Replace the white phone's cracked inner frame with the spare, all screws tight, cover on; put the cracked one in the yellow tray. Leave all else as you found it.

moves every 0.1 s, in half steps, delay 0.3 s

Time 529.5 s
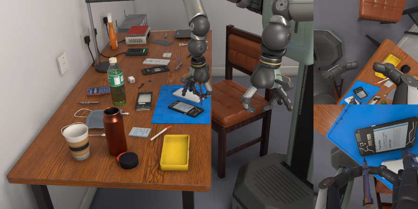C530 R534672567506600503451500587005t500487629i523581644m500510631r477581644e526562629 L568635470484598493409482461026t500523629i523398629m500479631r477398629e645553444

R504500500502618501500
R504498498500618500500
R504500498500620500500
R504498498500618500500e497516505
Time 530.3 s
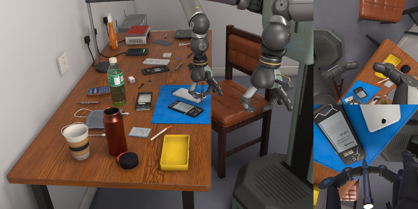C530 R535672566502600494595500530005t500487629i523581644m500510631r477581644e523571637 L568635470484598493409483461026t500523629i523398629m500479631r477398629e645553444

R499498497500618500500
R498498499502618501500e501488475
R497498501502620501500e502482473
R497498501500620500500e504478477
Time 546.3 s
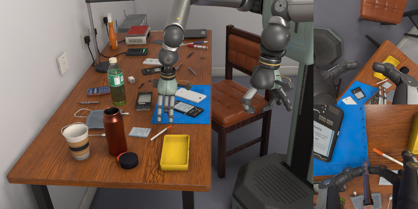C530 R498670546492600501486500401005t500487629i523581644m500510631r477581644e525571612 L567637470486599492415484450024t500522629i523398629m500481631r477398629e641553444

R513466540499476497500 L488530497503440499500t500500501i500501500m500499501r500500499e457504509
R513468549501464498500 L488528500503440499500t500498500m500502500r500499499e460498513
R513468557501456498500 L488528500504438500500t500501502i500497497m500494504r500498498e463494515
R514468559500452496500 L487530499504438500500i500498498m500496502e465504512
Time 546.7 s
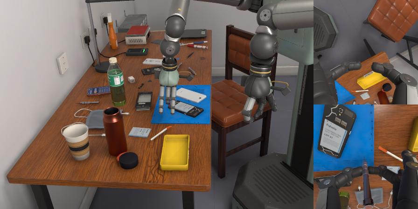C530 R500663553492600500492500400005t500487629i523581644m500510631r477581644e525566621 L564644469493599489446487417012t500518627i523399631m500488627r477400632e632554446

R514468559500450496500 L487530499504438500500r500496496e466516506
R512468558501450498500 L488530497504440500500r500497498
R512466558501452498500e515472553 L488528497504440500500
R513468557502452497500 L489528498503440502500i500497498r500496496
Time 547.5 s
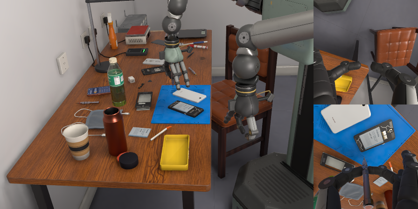C530 R506649578497600497563500422005t500487629i523581644m500510631r477581644e530555648 L558659468503600494540493408018t500519629i523401632m500483631r477399630e620560448

R514468559503450499500 L489530498502438504500e489520498
R513468557504450498500 L488530497502440504500
R513468557504450498500e526482539 L488530497501440505500
R513468557503450499500 L489530496501438505500
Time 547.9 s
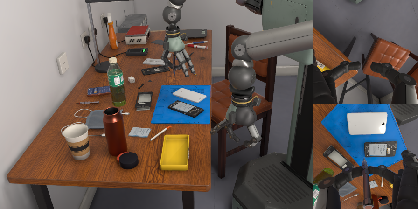C530 R508644589498600497584500446005t500487629i523581644m500510631r477581644e535552659 L555664467503600497573496431018t500519629i523398630m500483631r477398629e618565447

R513470552503456499500 L490526497501444505500
R508482533503472499500 L496516500502466504500
R503492511 L500504500501488503500
hold
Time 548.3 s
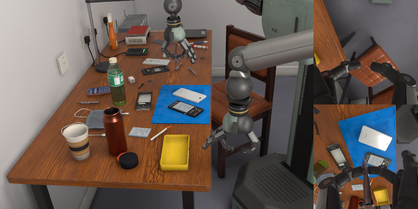C530 R511637601500600499598500480005t500487629i523581644m500510631r477581644e542550669 L552671466501600499596499471018t500519629i523398629m500483631r477398629e617572446

hold
L502498501
hold
B501500497
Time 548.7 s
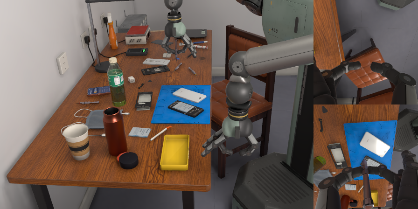C530 R511635604500600500599500488005t500487629i523581644m500510631r477581644e542550670 L552673466500600500598500481018t500519629i523398629m500483631r477398629e617573446

B502499487
B505498472
R501500503 B508497457
B510497446
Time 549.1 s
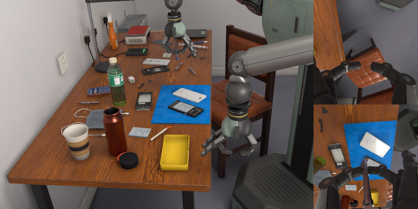C530 R511635606500600500599500487005t500487629i523581644m500510631r477581644e543550671 L550673468500600500598500479018t500519629i523398629m500483631r477398629e615572446

B511496438
B512495431
B512495429
B512495428
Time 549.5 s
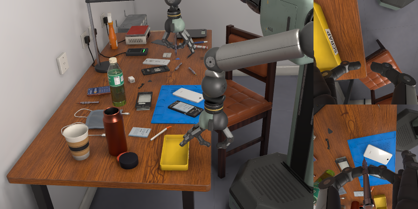C530 R512635627500600500596500471005t500487629i523581644m500510631r477581644e554550686 L528673484500600500593500464018t500519629i523398629m500483631r477398629e589573453

B512495431
B511495438
B509496448
B507498460
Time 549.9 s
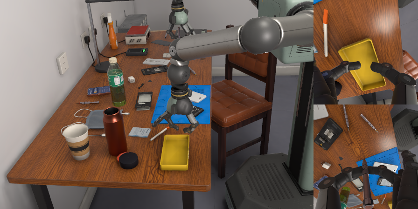C530 R520635658500600500586500449005t500487629i523581644m500510631r477581644e572550704 L502673516500600500582500443018t500519629i523398629m500483631r477398629e557572468

B505499473
B502499487
hold
hold
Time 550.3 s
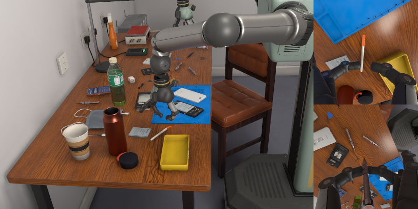C530 R526635671500600500580500440005t500487629i523581644m500510631r477581644e585550713 L493673532500600500575500434018t500518629i523398629m500483631r477398629e540572481

hold
hold
hold
L501522498
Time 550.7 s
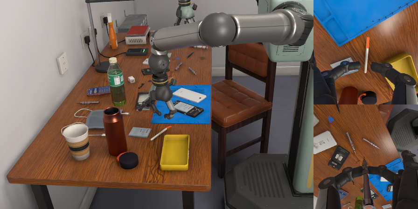C530 R526635671500600500580500440005t500487629i523581644m500510631r477581644e586550713 L493673532500600500575500434018t500518629i523398629m500483631r477398629e539572481

L503546495
L504558493500498500500
L501552494
L502530497
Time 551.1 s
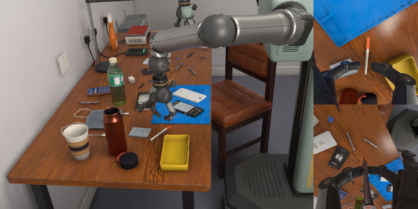C530 R526635671500600500580500440005t500487629i523581644m500510631r477581644e586550713 L493678532500600500575500434018t500518629i523398629m500483631r477398629e538575482

hold
hold
L502498501
hold
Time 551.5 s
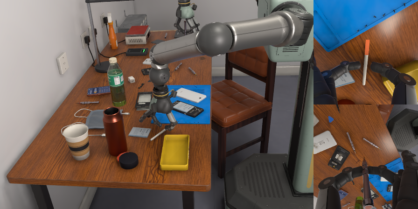C530 R526635671500600500580500440005t500487629i523581644m500510631r477581644e586550713 L493685531500600500576500435018t500518629i523398629m500483631r477398629e537579482

L502504501
L503508499
L503510499
L503510499
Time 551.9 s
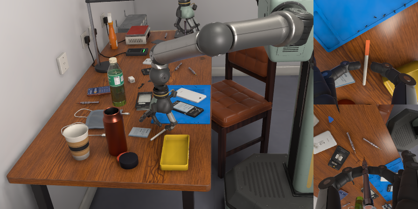C530 R526635671500600500580500440005t500487629i523581644m500510631r477581644e586550713 L493686531500600500576500435018t500518629i523398629m500483631r477398629e537580482

L502510501
L500508500
L501504498
hold
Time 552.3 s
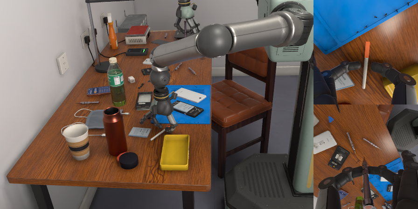C530 R526635671500600500580500440005t500487629i523581644m500510631r477581644e586550713 L493688531500600500576500435018t500518629i523398629m500483631r477398629e537581482

hold
hold
hold
hold
hold
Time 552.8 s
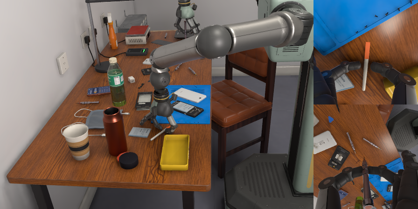C530 R526635671500600500580500440005t500487629i523581644m500510631r477581644e586550713 L493689531500600500576500435018t500518629i523398629m500483631r477398629e537581482

hold
L501502498
L501504498
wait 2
Lt500497500m500504500
Lt500495500m500505500
L502498501m500505500
Lt500496500m500505500
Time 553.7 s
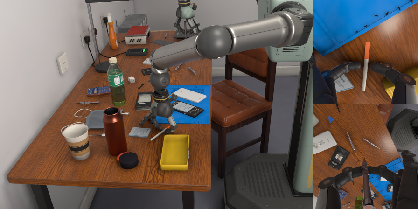C530 R526635671500600500580500440005t500487629i523581644m500510631r477581644e586550713 L493689531500600500576500435017t500518629i523398629m500484631r477398629e537582482

Lt500497500m500505500
Lt500497500m500505500
Lt500496500m500505500
Lt500500499m500501499
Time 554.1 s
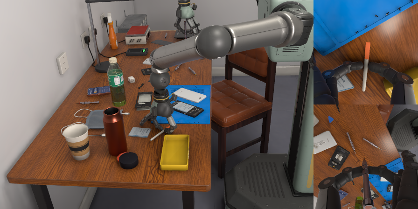C530 R526635671500600500580500440005t500487629i523581644m500510631r477581644e586550713 L493689531500600500576500435006t500513629i523398629m500490631r477398629e537582483

Lt500499498i500503502m500504497r500503503
Li500506505m500505496r500505504
Lt500497498i500506505r500506505
Li500506505m500505498r500506505
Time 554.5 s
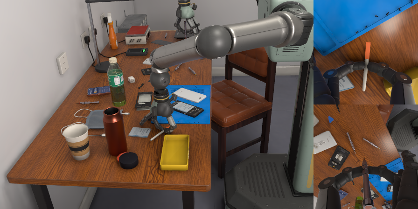C530 R526635671500600500580500440005t500487629i523581644m500510631r477581644e586550713 L493689531500600500576500435003t500513629i523399630m500492631r477398629e537582483

Li500506505m500504499r500506505
Li500506505r500506505
Li500507505r500507505
L504502498t500497499
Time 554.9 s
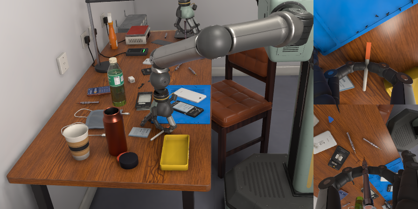C530 R526635671500600500580500440005t500487629i523581644m500510631r477581644e586550713 L493689531499600500576501435002t500512628i523403634m500493630r477403634e537582482

hold
L505500496t500495498i500507504m500508496r500506504
L505494496t500494496m500510494r500507504
L504488498t500493496i500507504m500511494r500507504e496490507
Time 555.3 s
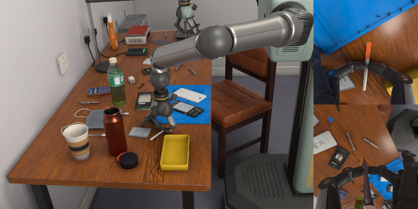C530 R526635671500600500580500440005t500487629i523581644m500510631r477581644e586550713 L492689531499600501576502435002t500512629i523405635m500493631r477406636e537582482

L504486500t500492496i500507504m500511493r500507504e496490507
L502486501t500492495i500507504m500512492r500507504e497488510
L502486501i500506504r500507504e498490508
L502482501i500505503r500507503e499496502
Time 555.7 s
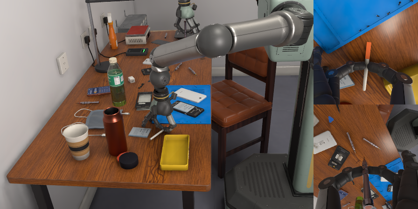C530 R526635671500600500580500440005t500487629i523581644m500510631r477581644e585549713 L493687531500600500576501435002t500512629i523412639m500493631r477414641e537580482

L500482500i500506503r500505502e499496502
L501488498i500506503
hold
hold
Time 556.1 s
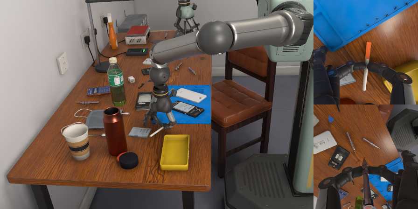C530 R526635671500600500580500440005t500487629i523581644m500510631r477581644e586549713 L493684531500600500576500435002t500512629i523417643m500493631r477421644e538578482

hold
Rm500467469
hold
L500488519499500502500t500487492i500498499m500519486r500498499
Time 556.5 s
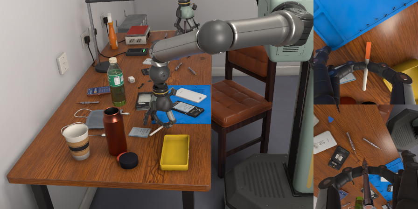C530 R526635671500600500580500440005t500487629i523581644m500510631r477581644e586550713 L493683531500600500576500435002t500512629i523422645m500493631r477422645e538578482

L497464556497500505500t500487491i500495498m500520485r500495498
L493454594496500507500t500486491i500494497m500521485r500494497
L493472617496500507500i500494497m500522484r500494497e457488588
L495496611496502507500t500485490m500522483e460496590
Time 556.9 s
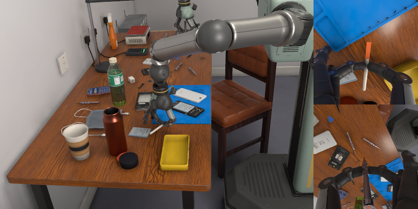C530 R526635671500600500580500440005t500487629i523581644m500510631r477581644e586550713 L492680536498600499576501435001t500512629i523420644m500493631r477420644e536576485

L496506581497502505500e472504571
L499510557500500504500t500485489m500524481e481506556
L499510546500500504500e486508543
L500508535t500484488m500525480
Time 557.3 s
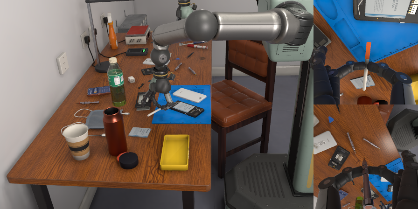C530 R526636672500600500580500440005t500487629i523581644m500510631r477581644e585549713 L491677559494600496575502434001t500511629i523415641m500493631r477414641e528575503

L500504519501500503500
Lt500483487i500501500m500526478r500501501
hold
Lt500482487i500502501m500527477r500502501
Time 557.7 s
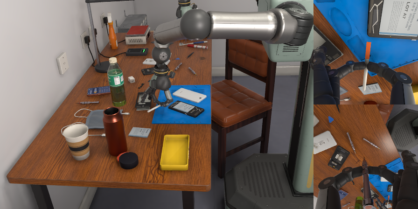C530 R526635671500600500580500440005t500487629i523581644m500510631r477581644e586550713 L490679567491600496575504434001t500511629i523414641m500493631r477414641e526576510

hold
Lt500482487i500495497m500528476r500494496
Li500483489r500482488
Li500482487r500482487
Li500487490
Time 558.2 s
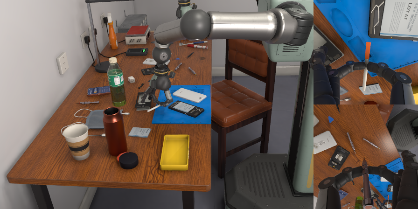C530 R526635671500600500580500440005t500487629i523581644m500510631r477581644e586550713 L490679566491600496575504434001t500511629i523415642m500492631r477415641e526576510

Lr500495495
Li500496496
Li500497497
hold
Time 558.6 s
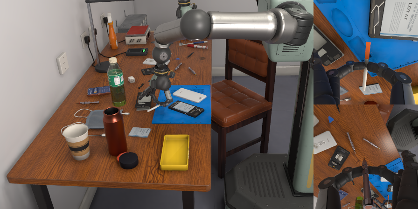C530 R526635671500600500580500440005t500487629i523581644m500510631r477581644e586550713 L490679566491600496575504434001t500511629i523400631m500492631r477398630e526576509

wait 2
L499506497500500504500
L499514495501498510500
L499518495502498513500
L499518495502498513500
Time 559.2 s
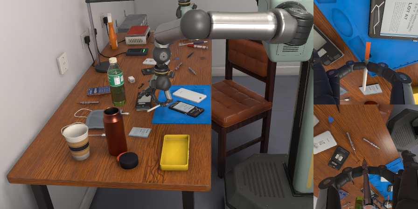C530 R526635671500600500580500440005t500487629i523581644m500510631r477581644e586550713 L490680566491599496575504434001t500511629i523400631m500492631r477397628e526576509

hold
L501502498501500503500
L501498498501500503500
hold
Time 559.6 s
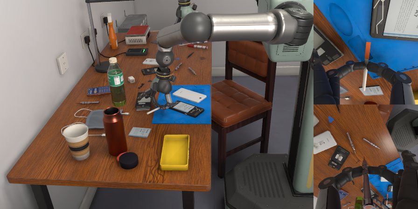C530 R526635671500600500580500440005t500487629i523581644m500510631r477581644e586550713 L489684565482598497576511436001t500511629i523400631m500492631r477397628e526579507

hold
L503500502
L505504503
L505506503
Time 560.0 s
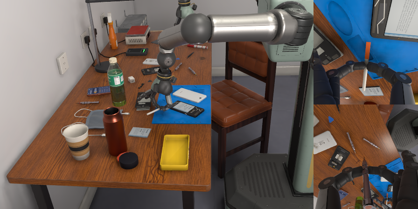C530 R526635671500600500580500440005t500487629i523581644m500510631r477581644e586550713 L489684565481598497576512436001t500511629i523400631m500492631r477397628e527579507

L505504503
L505502503
L505500503
hold
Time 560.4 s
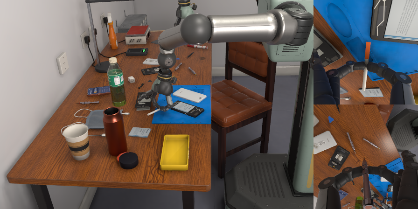C530 R526635671500600500580500440005t500487629i523581644m500510631r477581644e586550713 L490685566481598497576512436001t500511629i523400631m500492631r477397628e526579508

L503498502
L505498503
hold
L503500499
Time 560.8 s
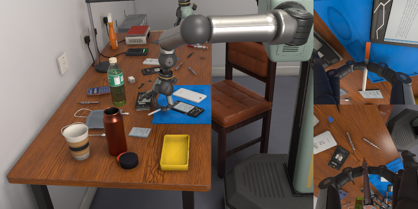C530 R526635671500600500580500440005t500487629i523581644m500510631r477581644e586550713 L490685567481598497576512436001t500511629i523400631m500492631r477397628e526580508

L503500499
hold
hold
L501500498500500496500
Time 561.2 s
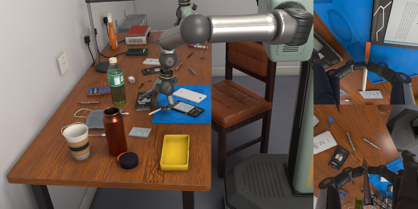C530 R526635671500600500580500440005t500487629i523581644m500510631r477581644e586550713 L491685568481598497576512436001t500511629i523400631m500492631r477397628e526580509

L501502498501500494500
hold
L504500500
L506498501
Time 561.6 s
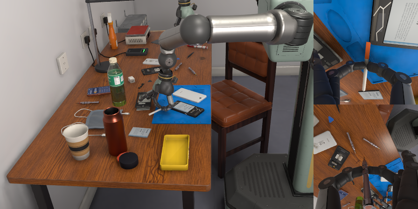C530 R526635671500600500580500440005t500487629i523581644m500510631r477581644e586550713 L491686568484599497576511436001t500511629i523400631m500492631r477397628e526580509

L505498503
L503498502
L503500502
hold
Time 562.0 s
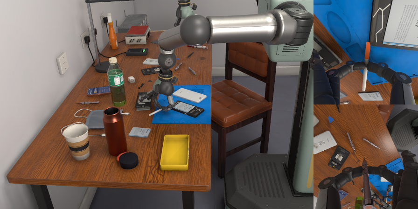C530 R526635671500600500580500440005t500487629i523581644m500510631r477581644e586550713 L491686568484599497576511436001t500511629i523400631m500492631r477397628e526580509

L503498499
hold
hold
L503500499501500498500
hold
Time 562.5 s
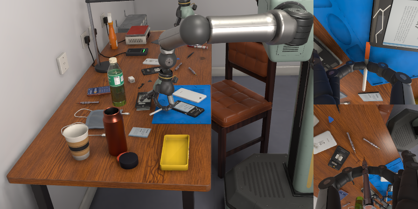C530 R526635671500600500580500440005t500487629i523581644m500510631r477581644e586550713 L492686569484599497576511436001t500511629i523400631m500492631r477397628e526580509

L502500501503502499500
L502500501503504499500
L504500500
L504500500
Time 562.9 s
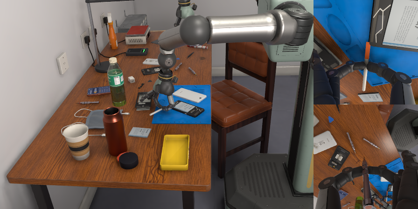C530 R526635671500600500580500440005t500487629i523581644m500510631r477581644e586550713 L492686569485599498576511435001t500511629i523399631m500492631r477397628e526581509

L505500503
L505500503
L505498503495500504500
L505494503490500508500
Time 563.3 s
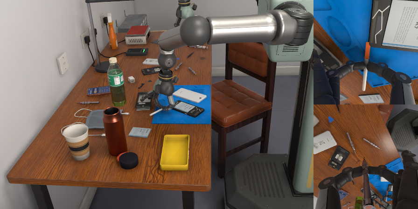C530 R526635671500600500580500440005t500487629i523581644m500510631r477581644e586550713 L492686569485599499575511435001t500511629i523399631m500492631r477397628e526581509

L505494503489500510500e494490534
L503494502489500510500
L502494501489500510500
L504494500489500510500
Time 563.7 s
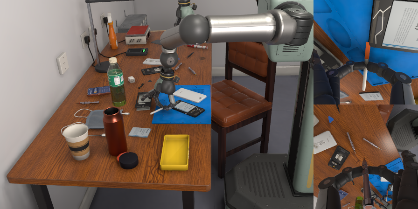C530 R526635671500600500580500440005t500487629i523581644m500510631r477581644e586550713 L493686570481598494575511434001t500511629i523399631m500492631r477397628e525579513

L503494502488500509500
L504494500488500509500
L504494500490500508500
L504496500490500508500
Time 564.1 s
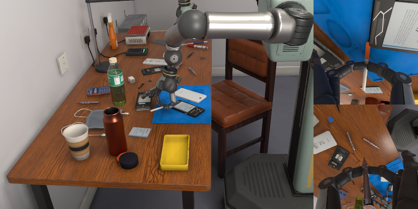C530 R526635671500600500580500440005t500487629i523581644m500510631r477581644e586550713 L493684570474596486574510433001t500511629i523399631m500492631r477397628e524578519

hold
L501498498
hold
hold
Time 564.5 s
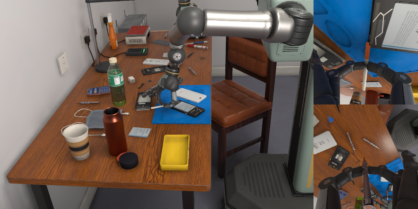C530 R526635672500600500580500440005t500487629i523581644m500510631r477581644e586550713 L493684570469593480573510433001t500511629i523399631m500492631r477397628e524577524

hold
L501498498499500502500
L501500498500500500500
L498500499504502498500
L495500497508502495500
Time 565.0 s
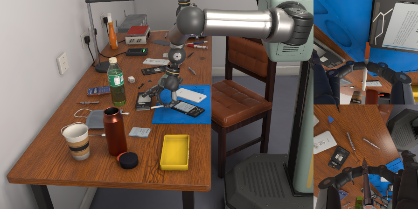C530 R526635671500600500580500440005t500487629i523581644m500510631r477581644e586550713 L493683570469593480573510433001t500511629i523399631m500492631r477397628e524577524

L496500495509502493500
L496500495508502495500
L497500498508502495500
L496498495507502492500
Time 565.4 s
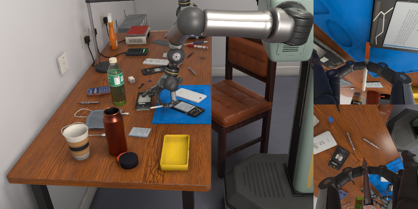C530 R526635671500600500580500440005t500487629i523581644m500510631r477581644e586550713 L492684570472595484573510432001t500511629i523399631m500492631r477397628e524578520

L494496494509500493500
L493496496509500493500
L492496493510500492500
L494492494508500491500
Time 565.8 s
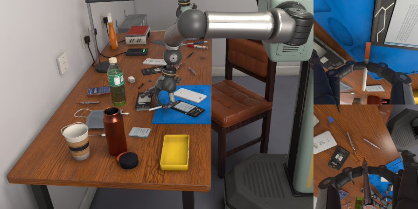C530 R526635671500600500580500440005t500487629i523581644m500510631r477581644e586550713 L491684570476596489572510432001t500511629i523399631m500492631r477397628e525578516

L495484492505500491500
L498480492503500490500
L499480490502498489500
L500484493501498491500
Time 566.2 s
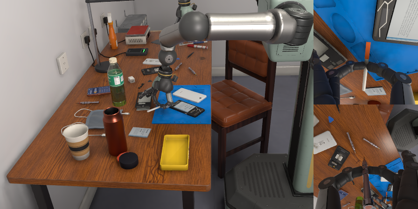C530 R526635671500600500580500440005t500487629i523581644m500510631r477581644e586550713 L490683569482598495573509432001t500511629i523399631m500492631r477397628e526578512

hold
L501496498501500498500
L503498499
hold
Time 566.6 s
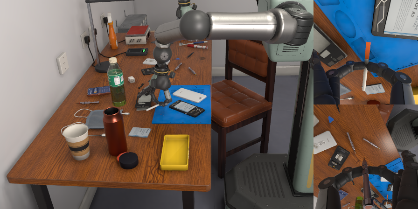C530 R526635671500600500580500440005t500487629i523581644m500510631r477581644e586550713 L489679568489599496574505433001t500511629i523399631m500492631r477397628e526577511

hold
L504488498501512494500e502488501
L504478498503524488500
L504472498504528486500
